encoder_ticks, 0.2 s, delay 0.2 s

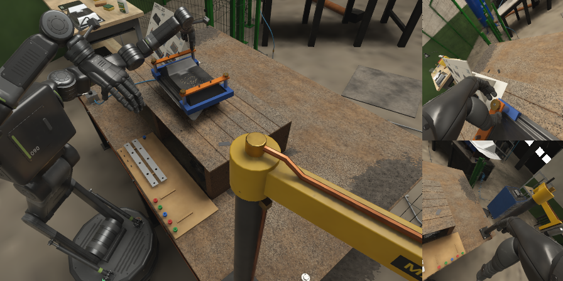R joints 130 3 -80 72 -90 100 -111, 431 71 639, 0 0 -100, 100 0 0, 96, tips 15 -12 123, 21 106 124, 4 106 125, -13 107 122, -28 104 102. L joints 68 70 -18 43 9 -98 57, 298 837 396, 0 0 -100, 35 -94 0, 35, tips 15 -22 124, 24 -72 125, 6 -72 126, -10 -40 66, -22 -40 59. Torso joints 381. Base. Camera 885 -399 1090, -27 63 -73, 94 33 -5
3524,2081,1137,2870,1020,3191,791,96,15,-12,123,21,106,124,4,106,125,-13,107,122,-28,104,102,2818,2844,1847,2533,2155,937,2700,35,15,-22,124,24,-72,125,6,-72,126,-10,-40,66,-22,-40,59,381,0,0,2048

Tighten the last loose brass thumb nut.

3524,2081,1137,2870,1020,3191,791,96,15,-12,123,21,106,124,4,106,125,-13,107,122,-28,104,102,2814,2845,1849,2534,2157,938,2702,18,15,-32,125,24,-61,125,6,-61,126,-10,-40,66,-22,-40,59,381,0,0,2048
